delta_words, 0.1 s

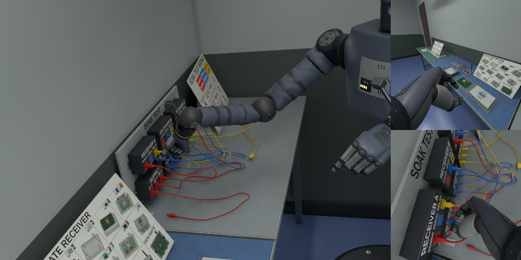R -237 777 1442, -77 62 -16, 28 54 79, 0, tips 17 36 124, 16 59 125, 7 45 63, -10 43 56, -22 42 51. L 251 569 902, -61 75 27, 59 21 78, 11, tips 15 -28 124, 15 -65 126, 6 -43 74, -10 -40 66, -22 -39 59. Base. Camera 953, -6 43 90, 99 15 0

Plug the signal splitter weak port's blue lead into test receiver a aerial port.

R left 6 away 1 tipaway 0 close 1t501509497i501491497m500499501r500500500l501499501 L right 0 open 1t500500500i500500500m500500500r500500500l500500500 B500500500
